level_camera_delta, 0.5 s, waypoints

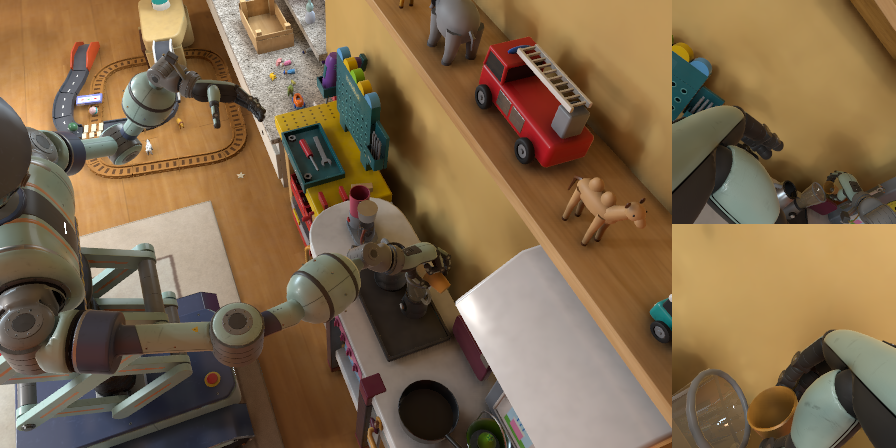R 226 1108 664, 51 84 -19, 76 -33 57, 35, tips 15 20 124, 24 71 126, 6 70 125, -10 42 56. L -233 889 969, 50 25 -83, -82 -17 -55, 96, tips 15 12 123, 21 -106 124, 4 -106 125, -13 -107 122. Camera 1318, 0 80 59, 100 0 0

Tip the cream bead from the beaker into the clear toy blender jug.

R497496507469487490486t501510498i499494499m500495499r500500500 L500500500
